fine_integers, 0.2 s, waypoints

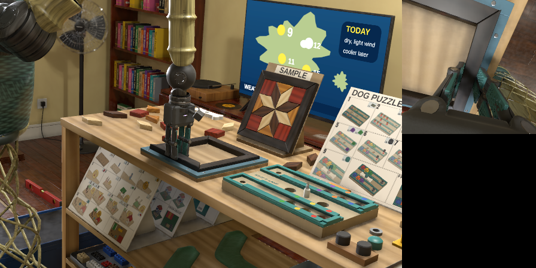R 444 -438 947, 0 0 -100, -99 14 0, 29. Base. Camera -739 -1576 1486, 72 64 -28, 68 -73 7
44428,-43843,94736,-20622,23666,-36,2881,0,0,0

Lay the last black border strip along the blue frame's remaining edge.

44303,-43891,94197,-20609,23665,-32,81,7,1,2
